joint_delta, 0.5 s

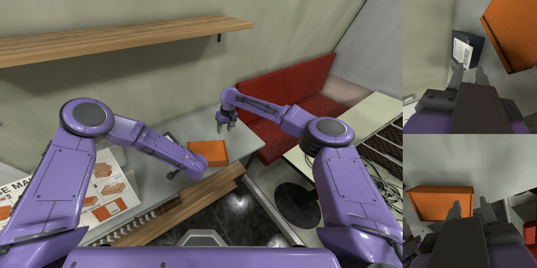R joints 96 20 75 64 -50 -97 56, 614 -118 147, 0 0 -100, 28 -96 0, 46. L joints 109 8 46 113 -85 -109 95, 489 132 108, 62 52 -59, -45 -38 -81, 32. Torso joints 830. Base. Camera 127 1 682, 65 0 -76, 0 -100 0

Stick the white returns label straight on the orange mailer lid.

R500503500501500500498454 L462514463449422527472500 B500500500
